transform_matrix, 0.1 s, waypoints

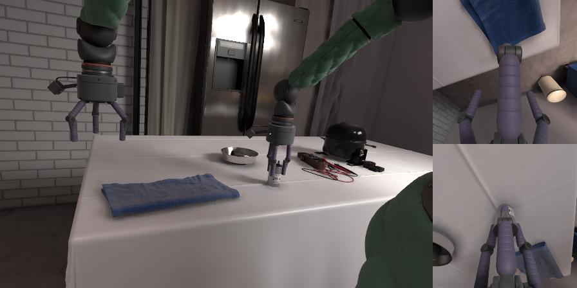R 604 -38 49, 0 0 -100, -99 -12 0, 39. L 627 470 146, 0 0 -100, -99 -12 0, 102. Camera -34 449 295, 89 -39 -22, -38 -92 9
right matrix: 0.119 -0.993 -0.001 0.604 -0.993 -0.119 -0.001 -0.038 0.001 0.001 -1.000 0.049; gripper: 0.039
left matrix: 0.117 -0.993 -0.003 0.627 -0.993 -0.117 0.004 0.470 -0.004 0.002 -1.000 0.146; gripper: 0.102

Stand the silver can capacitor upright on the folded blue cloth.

right matrix: 0.120 -0.993 0.003 0.603 -0.993 -0.120 -0.001 -0.038 0.001 -0.003 -1.000 0.069; gripper: 0.000
left matrix: 0.118 -0.993 -0.001 0.628 -0.993 -0.118 0.002 0.469 -0.002 0.000 -1.000 0.145
